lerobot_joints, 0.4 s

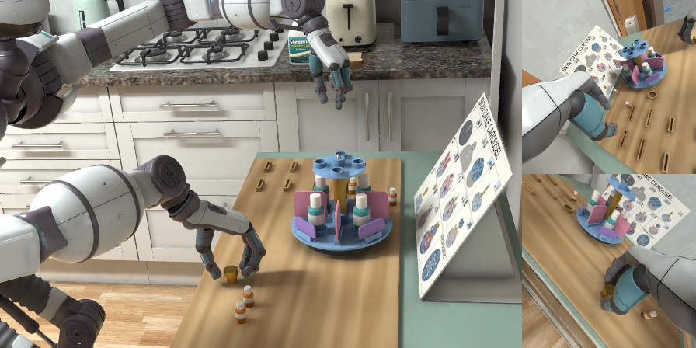R joints 122 65 -97 131 -127 59 -124, 639 -186 43, 1 0 -100, 94 34 1, 37, tips 21 29 153, 34 87 154, 9 87 154. L joints 138 60 -97 93 107 -59 -15, 810 307 217, 0 0 -100, -70 71 0, 19, tips 22 -30 153, 23 -86 155, 9 -54 93. Torso joints 327. Base. Camera 963 -1377 821, -18 89 -42, 98 16 -8
{"right_j1.pos": 121.8, "right_j2.pos": 65.1, "right_j3.pos": -97.5, "right_j4.pos": 130.6, "right_j5.pos": -127.4, "right_j6.pos": 59.4, "right_j7.pos": -123.8, "right_grip.pos": 31, "right_thumb_x.pos": 21.3, "right_thumb_y.pos": 29.1, "right_thumb_z.pos": 153.4, "right_index_x.pos": 33.9, "right_index_y.pos": 86.5, "right_index_z.pos": 154.5, "right_middle_x.pos": 9.1, "right_middle_y.pos": 87.0, "right_middle_z.pos": 154.2, "left_j1.pos": 138.4, "left_j2.pos": 60.2, "left_j3.pos": -97.2, "left_j4.pos": 92.5, "left_j5.pos": 106.6, "left_j6.pos": -58.9, "left_j7.pos": -15.4, "left_grip.pos": 16, "left_thumb_x.pos": 21.5, "left_thumb_y.pos": -30.0, "left_thumb_z.pos": 153.0, "left_index_x.pos": 22.7, "left_index_y.pos": -85.8, "left_index_z.pos": 155.1, "left_middle_x.pos": 8.9, "left_middle_y.pos": -54.0, "left_middle_z.pos": 93.1, "t1.pos": 327.3, "forward.pos": 0.0, "left.pos": 0.0, "turn_left.pos": 0.0}

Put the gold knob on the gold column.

{"right_j1.pos": 121.9, "right_j2.pos": 65.1, "right_j3.pos": -97.5, "right_j4.pos": 130.6, "right_j5.pos": -127.4, "right_j6.pos": 59.4, "right_j7.pos": -123.8, "right_grip.pos": 22, "right_thumb_x.pos": 21.3, "right_thumb_y.pos": 35.1, "right_thumb_z.pos": 153.4, "right_index_x.pos": 33.9, "right_index_y.pos": 81.6, "right_index_z.pos": 154.4, "right_middle_x.pos": 9.1, "right_middle_y.pos": 83.0, "right_middle_z.pos": 154.2, "left_j1.pos": 138.4, "left_j2.pos": 60.1, "left_j3.pos": -97.2, "left_j4.pos": 92.5, "left_j5.pos": 106.6, "left_j6.pos": -58.9, "left_j7.pos": -15.4, "left_grip.pos": 16, "left_thumb_x.pos": 21.3, "left_thumb_y.pos": -30.1, "left_thumb_z.pos": 153.1, "left_index_x.pos": 22.4, "left_index_y.pos": -86.3, "left_index_z.pos": 155.1, "left_middle_x.pos": 8.9, "left_middle_y.pos": -54.1, "left_middle_z.pos": 93.3, "t1.pos": 327.3, "forward.pos": 0.0, "left.pos": 0.1, "turn_left.pos": 0.0}
